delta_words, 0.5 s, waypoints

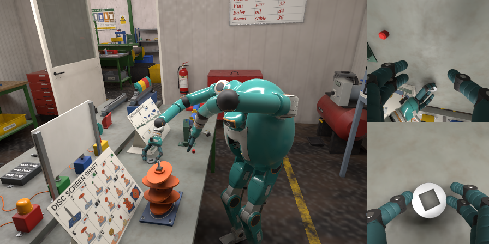R -227 780 1296, -23 80 -55, -96 -10 26, 54, tips 0 -32 145, 12 43 147, -12 35 147. L 15 669 1256, -33 92 20, -20 14 -97, 62, tips 0 40 146, 12 -39 147, -12 -39 147. Base. Camera 1580, -1 38 92, 100 4 0

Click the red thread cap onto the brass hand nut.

R right 2 down 3 tipright 1 close 15t500505499i500500500m500488498 L right 22 down 34 away 107 tipnear 9 cw 49 tipleft 1 open 1t500500500i500500500m500499500 B500500500
